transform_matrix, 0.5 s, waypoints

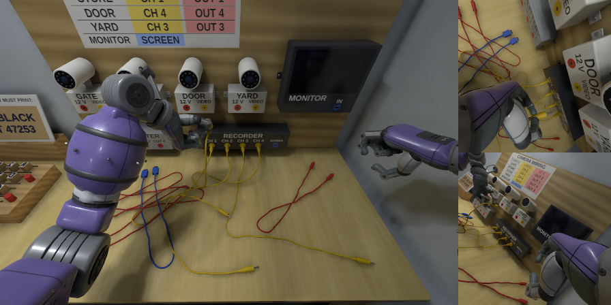R 482 -309 209, 36 17 -92, 82 40 40, 13, tips 17 27 107, 17 66 108, 6 44 74, -10 40 66. L 592 48 206, 33 -89 -31, -11 -36 92, 1, tips 17 -33 107, 19 -54 110, 7 -45 63, -10 -43 56. Base. Head 0 43. Camera 177 0 514, 74 0 -68, 0 -100 0
right matrix: -0.435 0.824 0.362 0.482 0.900 0.398 0.175 -0.309 0.000 0.402 -0.916 0.209; gripper: 0.013; thumb: 0.017 0.027 0.107; index: 0.017 0.066 0.108; middle: 0.006 0.044 0.074; ring: -0.010 0.040 0.066
left matrix: 0.936 -0.114 0.334 0.592 0.274 -0.363 -0.891 0.048 0.223 0.925 -0.308 0.206; gripper: 0.001; thumb: 0.017 -0.033 0.107; index: 0.019 -0.054 0.110; middle: 0.007 -0.045 0.063; ring: -0.010 -0.043 0.056
base: 0.000 0.000 0.000
head: -0.001 0.743

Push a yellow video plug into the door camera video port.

right matrix: -0.435 0.824 0.362 0.482 0.900 0.398 0.175 -0.308 0.000 0.402 -0.916 0.208; gripper: 0.012; index: 0.018 0.067 0.108; ring: -0.010 0.040 0.065
left matrix: 0.888 0.073 0.454 0.646 0.457 -0.265 -0.849 0.070 0.058 0.961 -0.269 0.214; thumb: 0.018 -0.045 0.100; index: 0.022 -0.040 0.099
